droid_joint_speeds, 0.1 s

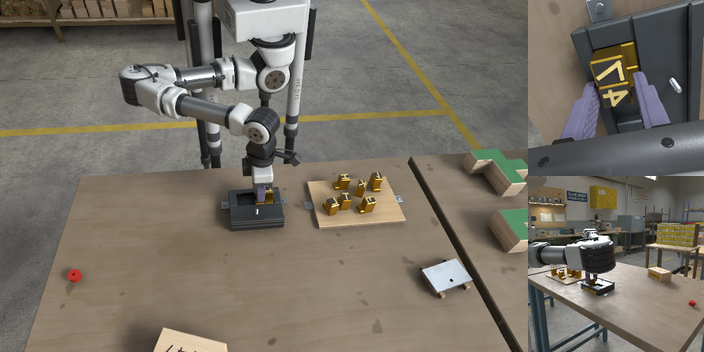R joints 95 93 -82 139 -82 93 -31, 523 -133 917, 0 0 -100, 97 -25 0, 36. Torso joints 611. Base. Camera 1070 -355 1623, -62 26 -74, 36 93 3

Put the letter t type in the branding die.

[-0.01, 0.11, 0.26, -0.05, 0.26, 0.09, -0.01, 0.61, 0.000, 0.000, 0.000, 0.00]
